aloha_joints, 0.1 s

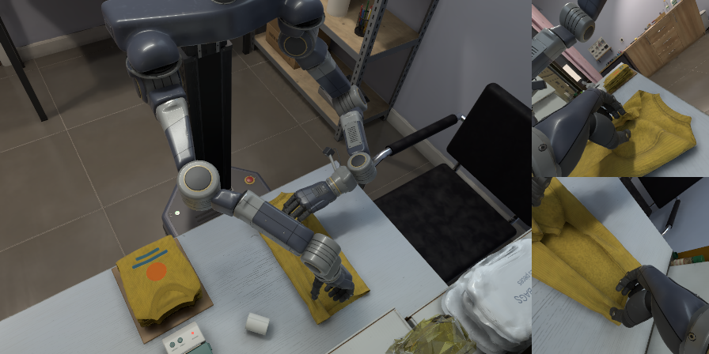R joints 3 78 -84 30 93 -68 -68, 652 -50 47, 13 -32 -94, 5 95 -31, 33, tips 15 23 124, 21 71 125, 4 70 125, -12 71 121, -28 73 109. L joints 46 42 -77 85 99 -70 -73, 421 12 49, -4 -42 -90, 8 90 -43, 30, tips 15 -25 125, 21 -69 126, 4 -69 125, -13 -70 122, -28 -72 109. Torso joints 505. Base. Camera 875 -441 1070, -48 36 -80, 52 85 7
[0.804, 0.729, -1.347, 1.490, 1.720, -1.216, -1.267, 0.31, 0.015, -0.025, 0.125, 0.021, -0.069, 0.126, 0.004, -0.069, 0.125, -0.013, -0.070, 0.122, -0.028, -0.072, 0.109, 0.052, 1.370, -1.462, 0.517, 1.617, -1.179, -1.181, 0.34, 0.015, 0.023, 0.124, 0.021, 0.071, 0.125, 0.004, 0.070, 0.125, -0.012, 0.071, 0.121, -0.028, 0.073, 0.109, 0.505, 0.000, 0.000, 0.000]

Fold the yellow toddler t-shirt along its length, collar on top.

[0.788, 0.849, -1.380, 1.603, 1.616, -1.196, -1.034, 0.39, 0.015, -0.020, 0.125, 0.021, -0.074, 0.126, 0.004, -0.075, 0.125, -0.013, -0.075, 0.122, -0.028, -0.077, 0.109, 0.114, 1.378, -1.439, 0.579, 1.659, -1.179, -1.184, 0.41, 0.015, 0.019, 0.124, 0.021, 0.073, 0.125, 0.004, 0.074, 0.125, -0.012, 0.074, 0.121, -0.028, 0.077, 0.109, 0.505, 0.000, 0.000, 0.000]
